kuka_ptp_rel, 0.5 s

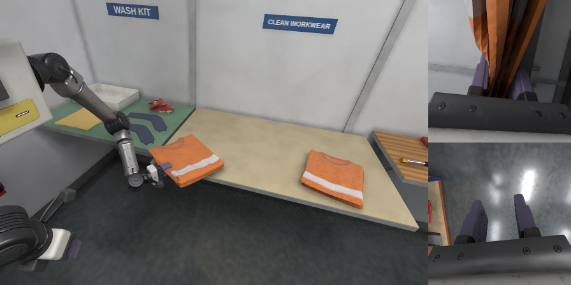R joints 53 53 -60 118 -94 83 134, 429 -196 1057, -8 36 -93, 97 23 1, 40. L joints 10 34 -60 85 -56 -101 28, 411 367 827, 59 80 1, 0 1 -100, 26. Torso joints 459. Base. Camera 811 -361 1555, -18 80 -57, 97 26 5

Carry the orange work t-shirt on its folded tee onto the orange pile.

L: PTP_REL {A1 -0.58, A2 2.13, A3 1.41, A4 6.20, A5 -0.72, A6 -1.53, A7 -4.31}
L: GRIP(0.4)
